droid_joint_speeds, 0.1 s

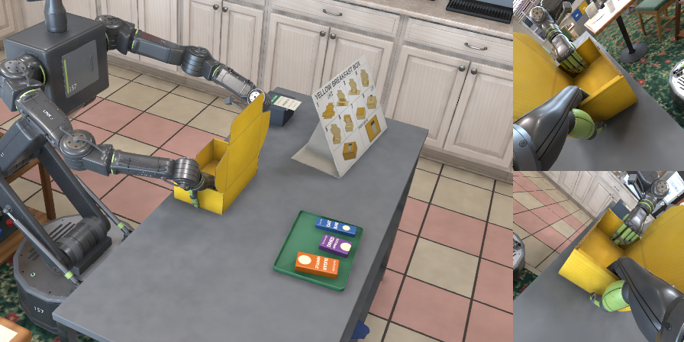R joints 72 19 -69 43 107 -75 -76, 599 -104 837, 0 6 -100, -2 100 6, 5, tips 15 33 124, 21 53 125, 4 54 124, -12 54 121, -28 53 109. L joints 75 23 -78 42 116 -74 -79, 599 138 837, -1 -6 -100, -1 100 -6, 10, tips 15 -37 124, 21 -57 125, 4 -68 125, -12 -59 121, -27 -61 109. Torso joints 374. Base. Camera 1255 -1318 1946, -30 76 -58, 90 42 8

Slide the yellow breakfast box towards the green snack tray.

[0.01, 0.02, 0.00, 0.04, 0.00, 0.00, 0.03, 0.95, 0.000, -0.052, 0.011, 0.009, 0.028, -0.002, 0.000, 0.028, 0.000, -0.001, 0.021, 0.004, 0.000, 0.019, -0.001, 0.02, -0.02, 0.01, -0.05, 0.00, -0.03, -0.02, 0.89, 0.001, 0.041, 0.010, 0.001, -0.030, 0.010, 0.000, -0.013, 0.007, -0.001, -0.015, 0.003, 0.000, 0.000, 0.000, 0.000, 0.000, 0.000, 0.00]
